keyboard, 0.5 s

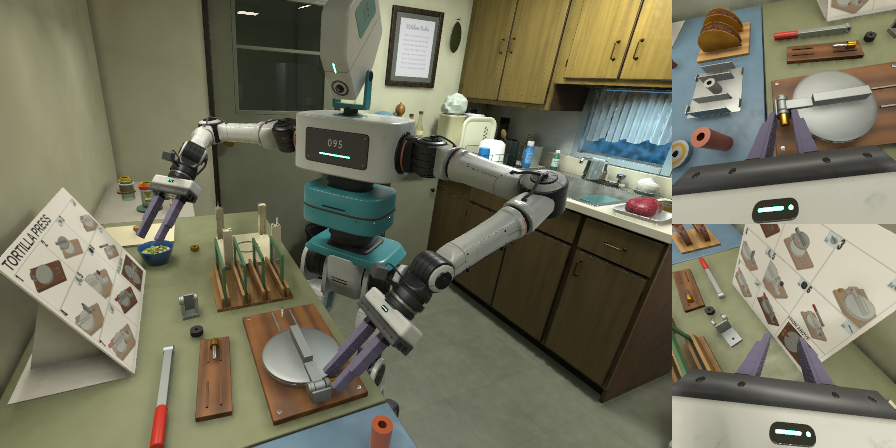R -463 403 868, -25 71 -66, -94 0 35, 50. L 27 500 508, -64 72 -28, -40 1 92, 28. Base. Camera 1398, 2 37 93, 100 -5 0

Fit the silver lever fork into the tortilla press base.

R> d67 f34 s68 i8 q27 z16 L> d42 r64 w15 q11 j1 z17
